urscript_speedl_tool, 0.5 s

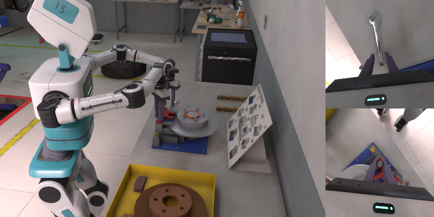R -15 767 1358, 0 100 0, -50 0 86, 26. L 40 864 1688, 0 100 0, 91 0 -41, 39. Base. Camera 909, 0 47 88, 100 0 0

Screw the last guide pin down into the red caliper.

speedl(in_tool([0.000, 0.000, 0.000, 0.01, -0.01, 0.19]), a=5) # right
rq_move(255) # right
speedl(in_tool([0.000, 0.000, 0.000, 0.00, 0.00, 0.00]), a=5) # left
rq_move(176) # left
set_base([0.000, 0.000, 0.000])
